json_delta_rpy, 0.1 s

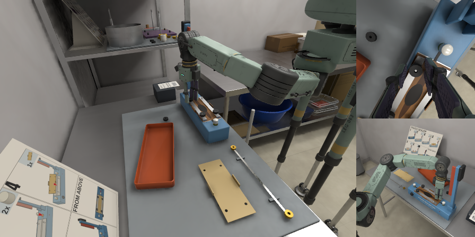R 699 -67 905, 0 0 -100, -74 -67 0, 34. Base. Camera 749 674 1281, 2 -84 -55, -100 2 -6

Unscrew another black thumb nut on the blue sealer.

{"arm": {"position": {"x": 0.2, "y": -0.1, "z": -0.3}, "rotation": {"roll": 0.0, "pitch": 0.0, "yaw": -1.0}, "grip": 0.00}}
